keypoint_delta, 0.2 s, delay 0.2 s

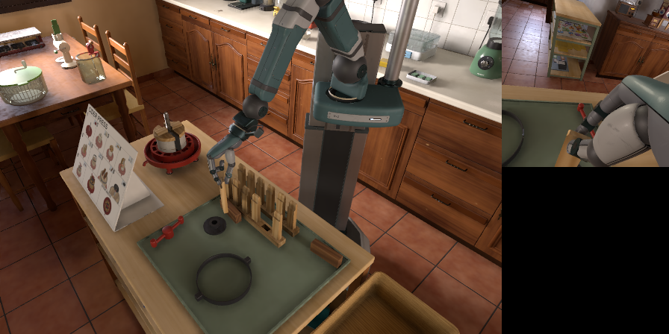R -98 673 770, 4 91 -41, -98 -3 -17, 0, tips 16 37 124, 16 57 126, 6 45 66. Base. Camera 1715, -1 63 78, 100 2 0

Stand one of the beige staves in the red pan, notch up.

R420434562488500495479500503t500506498i501494498m500500500 B500500500
